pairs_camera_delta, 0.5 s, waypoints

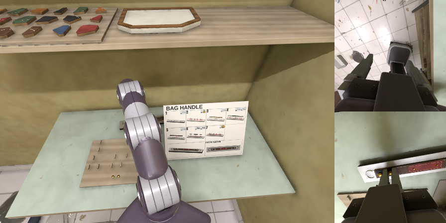R -206 54 972, -1 68 73, 98 -12 13, 12. L -491 475 385, 0 69 73, 44 -65 62, 94. Base. Head -64 47. Camera 788, 0 -69 -73

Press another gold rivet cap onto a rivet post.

R: position x=+1 y=+0 z=-3 rotation rx=-0.6 ry=+0.1 rz=+0.0 grip=+15 | L: position x=+0 y=-1 z=+0 | base forward=+0 left=+0 turn_left=+0.0
